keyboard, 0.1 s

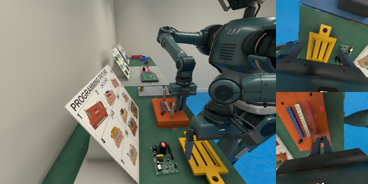R 195 327 544, 0 100 1, 100 0 3, 12. L 201 328 281, 0 100 0, -100 0 -6, 110. Base. Camera 400, -1 41 91, 100 2 0

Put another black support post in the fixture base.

R> f1 x12
